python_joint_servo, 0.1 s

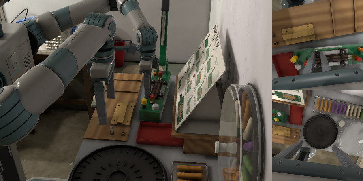R joints 118 47 -89 114 -64 101 -110, 496 -232 292, 0 0 -100, 0 -100 0, 128. L joints 107 37 -111 107 -80 77 62, 587 189 88, 0 0 -100, 7 100 0, 21. Torso joints 663. Base. Camera 689 -1047 870, -10 84 -53, 99 10 -3
right.servo_j([2.053, 0.818, -1.560, 1.992, -1.118, 1.760, -1.922])
right.gripper.move(0.128)
left.servo_j([1.866, 0.652, -1.931, 1.863, -1.401, 1.336, 1.078])
left.gripper.move(0.021)
torso.move(0.663)
base.move(0.000, 0.000, 0.000)

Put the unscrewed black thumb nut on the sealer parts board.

left.servo_j([1.874, 0.652, -1.926, 1.862, -1.392, 1.344, 1.073])
left.gripper.move(0.009)
